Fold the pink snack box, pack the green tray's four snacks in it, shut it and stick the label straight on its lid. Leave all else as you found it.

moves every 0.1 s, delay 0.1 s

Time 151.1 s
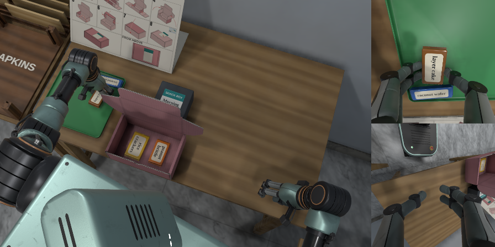C569 R561774299463591521421458544026t500478645i512521646m488521647e552737215 L422812399500600501409500542040t500529645i512472647m488472647e404728325

L466470468
L466474454500499501500
L477476447500499501500
L494479442
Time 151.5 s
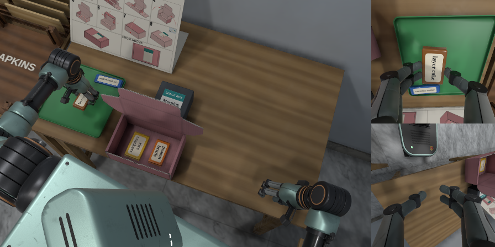C569 R561773299463591521421458544026t500478645i512521646m488521647e552737215 L411799387499600502409498541040t500529645i512472647m488472647e382721315

L510481442499498500500
L526485448499498501500
L538488455500498501500
L547492469500498501500
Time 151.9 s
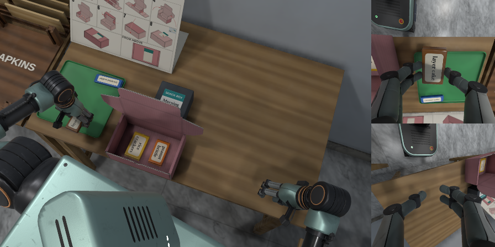C569 R561773298463591521421458544026t500478645i512521646m488521647e552737215 L415790362497600502408496539040t500529645i512472647m488472647e367710303

L551495483500498501500
L553498491500499501500
L554499491500499501500
L554500491501498501500
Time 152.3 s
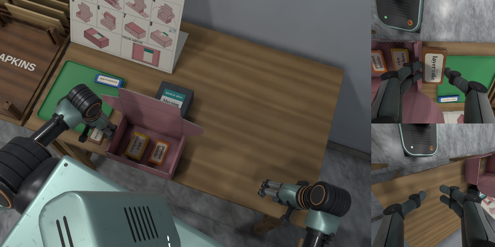C569 R561773298463591521421458544026t500478645i512521646m488521647e552737215 L434789355496600503407495537040t500529645i512472647m488472647e385729293

L555505491501498501500
L548515492
L529528495500499501500
L512537498
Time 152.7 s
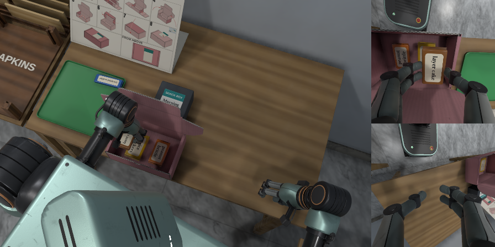C569 R561774298463591521421458544026t500478645i512521646m488521647e552737215 L456792351494600503407494535040t500529645i512472647m488472647e419740281

L502536499
L499530499
L499523500
L499517499t500492498i500506499m500507499
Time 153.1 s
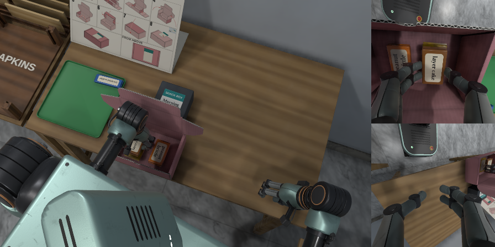C569 R561773298463591521421458544026t500478645i512521646m488521647e552737215 L459807351494600503406493534040t500529645i512472647m488472647e424741280

Lt500499500i500501500m500501500
L499501499t500501500i500499500m500499500
L499500499t500502500i500497500m500497500
Lt500503500i500496500m500496500
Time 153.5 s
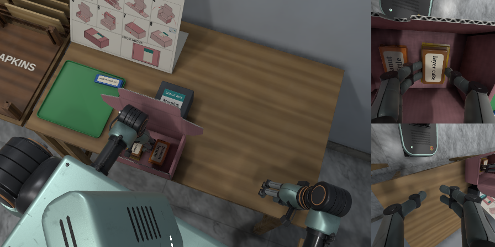C569 R561774298463591521421458544026t500478645i512521646m488521647e552737215 L459811351494600503406493534043t500531646i512471647m488471647e424741281

Lt500503500i500496500m500496500
Li500496500
Li500498500m500498500
L500489500t500501500
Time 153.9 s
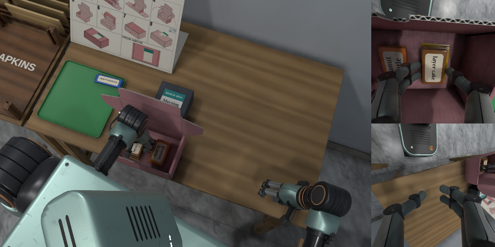C569 R561774298463591521421458544026t500478645i512521646m488521647e552737215 L459811351494600503406493534049t500534646i512467647m488467647e424741281

L500464500
L494445500500497500500t500502500i500499500m500498500
L480445501500489500500
L464460503500481499500t500501500m500499500
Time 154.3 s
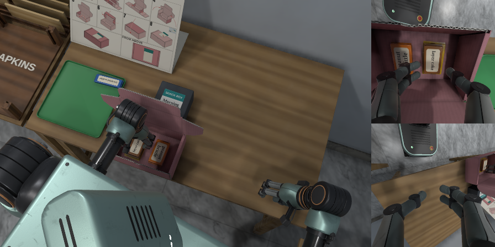C569 R561774298463591521421458544026t500478645i512521646m488521647e552737215 L459798351494600503406493533051t500535646i512466647m488466647e423741280

L451480506500473499500i500499500
L444496508500469499500
L443501508500468498500
L446501507501469498500
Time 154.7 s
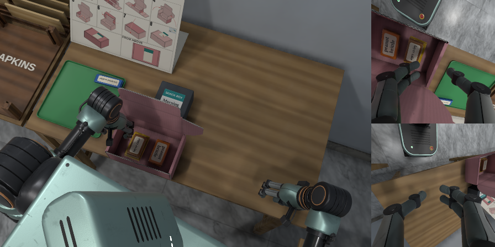C569 R561773298463591521421458544026t500478645i512521646m488521647e552737215 L437788354494600502400495492053t500536646i512465647m488465647e387730293

L447502512501467498500
L447505521501464498500
L452508535501463498500
L467512550501467498500
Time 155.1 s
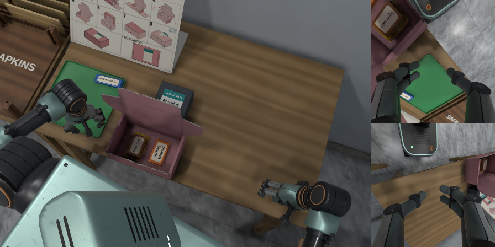C569 R561773298463591521421458544026t500478645i512521646m488521647e552737215 L415790361496600501416497446053t500536646i512465647m488465647e366708306

L482515561501470498500
L498514562501474499500
L512511560501477500500
L527508557501481500500
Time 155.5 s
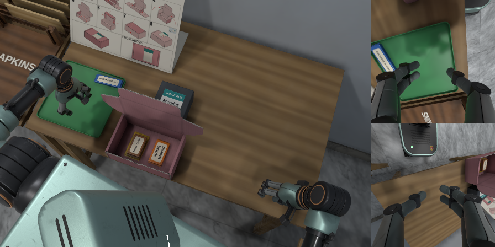C569 R561773299463591521421458544026t500478645i512521646m488521647e552737215 L409796387499600500446500416053t500536646i512465647m488465647e383720318

L536505554501484500500
L539503551501485500500
L534502543501488500500
L522500524501494500500
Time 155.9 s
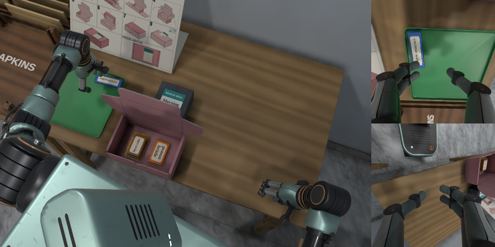C569 R561774299463591521421458544026t500478645i512521646m488521647e552737215 L423799410500600500469500405053t500536646i512465647m488465647e409723335

hold
hold
L500498498
hold
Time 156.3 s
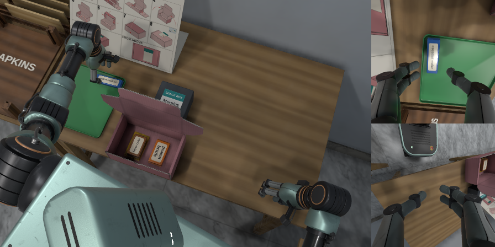C569 R561773298463591521421458544026t500478645i512521646m488521647e552737215 L426799413500600501472501404053t500536646i512465647m488465647e411723337

hold
L502499500
hold
hold
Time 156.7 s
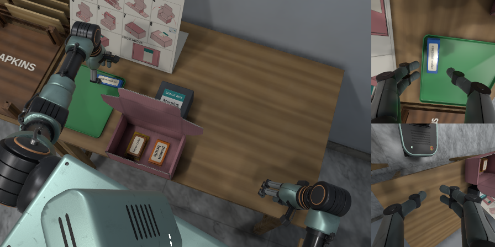C569 R561774299463591521421458544026t500478645i512521646m488521647e552737215 L427799414500600501472501404053t500536646i512465647m488465647e412723337

L503515495t500501500i500499500m500499500
L506530492499500500500
L506532493
L503524498
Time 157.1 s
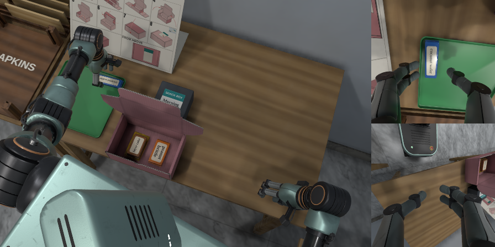C569 R561773298463591521421458544026t500478645i512521646m488521647e552737215 L428808412500600500472500404054t500536645i512465647m488465647e417723338

L500513499
hold
Li500499500
Lt500496500i500504500m500504500
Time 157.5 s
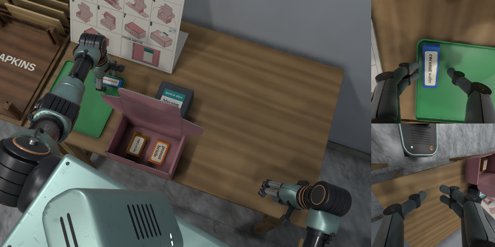C569 R561773298463591521421458544026t500478645i512521646m488521647e552737215 L429812412500600500472500404055t500537645i512465647m488465646e419722339

Lt500495500i500505500m500505500
Lt500495500
Lt500495500i500505500m500505500
Lm500504500
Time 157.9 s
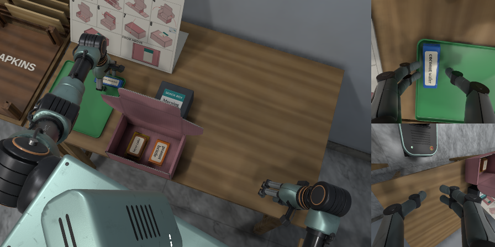C569 R561774298463591521421458544026t500478645i512521646m488521647e552737215 L429812412500600501471501404048t500532646i512467646m488468647e419722339

Li500502500m500501500
Lt500493498i500504499m500505499
Lt500489497i500508498m500508498
L500499499t500498500i500504500m500503500
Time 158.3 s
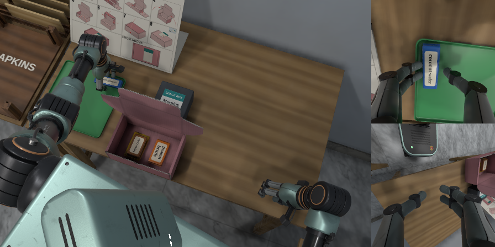C569 R561773299463591521421458544026t500478645i512521646m488521647e552737215 L429813412500600500472500404037t500526645i512472646m488473646e419722339

L500500499t500501501i500500501
L500502499t500498500i500501500m500502500
L500502499t500495499i500503499
L500501499t500494499i500504499m500505499
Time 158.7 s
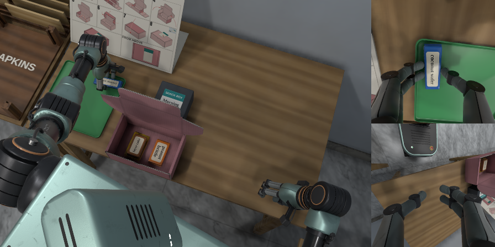C569 R561773298463591521421458544026t500478645i512521646m488521647e552737215 L429813412500600500472500404031t500523645i512475646m488475646e419722340

L500501499t500494499i500505499m500505499
Lm500506499
Lt500493498i500506499
Lt500491498i500507499m500507499
Lt500490497m500508498
Li500508498
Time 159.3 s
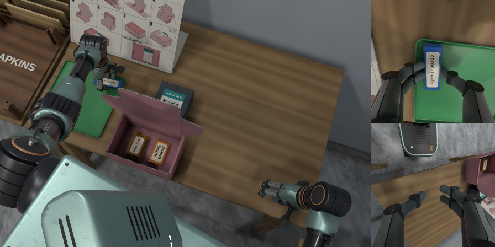C569 R561773298463591521421458544026t500478645i512521646m488521647e552737215 L429814412500600500471500404029t500522644i512476646m488477646e420721340

Lt500489496i500509498m500509498
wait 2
L498484498
L494469493500501500500
L482469480501506500500
L472479466501510499500
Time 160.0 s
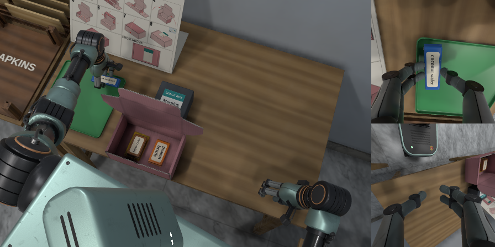C569 R561774299463591521421458544026t500478645i512521646m488521647e552737215 L426805409500600501468501405029t500522644i512476646m488477646e410725333

L464483456500513499500
L461483453500514498500
L467482448500517498500
L480482445500520498500
